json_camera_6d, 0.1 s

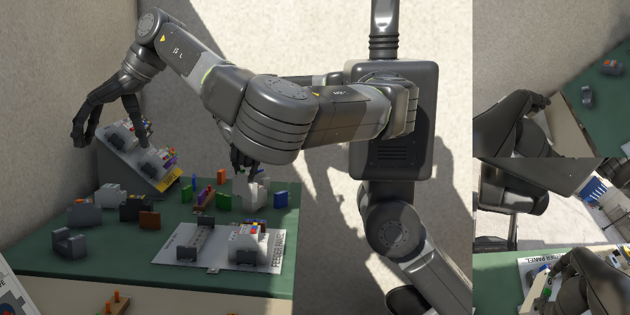R 22 38 1174, -1 97 23, 60 19 -78, 25, tips 15 18 124, 15 73 125, 6 44 63, -10 41 57, -21 41 51. L -230 -31 869, -1 97 23, 99 4 -16, 96, tips 15 12 123, 21 -106 124, 4 -106 125, -13 -107 122, -28 -104 102. Base. Camera 458, 1 -97 -23
{"right": {"position": [0.022, 0.038, 1.174], "rotation": [0.799, -0.135, 0.586, 0.602, 0.192, -0.775], "gripper": 0.025, "thumb": [0.015, 0.018, 0.124], "index": [0.015, 0.073, 0.125], "middle": [0.006, 0.044, 0.063], "ring": [-0.010, 0.041, 0.057], "little": [-0.021, 0.041, 0.051]}, "left": {"position": [-0.230, -0.031, 0.869], "rotation": [0.162, -0.228, 0.960, 0.987, 0.043, -0.157], "gripper": 0.096, "thumb": [0.015, 0.012, 0.123], "index": [0.021, -0.106, 0.124], "middle": [0.004, -0.106, 0.125], "ring": [-0.013, -0.107, 0.122], "little": [-0.028, -0.104, 0.102]}, "base": [0.000, 0.000, 0.000]}

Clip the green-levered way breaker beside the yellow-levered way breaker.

{"right": {"position": [0.023, 0.036, 1.155], "rotation": [0.937, -0.077, 0.342, 0.350, 0.222, -0.910], "gripper": 0.011, "thumb": [0.016, 0.033, 0.121], "index": [0.017, 0.058, 0.122], "middle": [0.006, 0.045, 0.062], "ring": [-0.010, 0.042, 0.056], "little": [-0.021, 0.041, 0.051]}, "left": {"position": [-0.230, -0.031, 0.869], "rotation": [0.162, -0.229, 0.960, 0.987, 0.044, -0.157], "gripper": 0.096, "thumb": [0.015, 0.012, 0.123], "index": [0.021, -0.106, 0.124], "middle": [0.004, -0.106, 0.125], "ring": [-0.013, -0.107, 0.122], "little": [-0.028, -0.104, 0.102]}, "base": [0.000, 0.000, 0.000]}
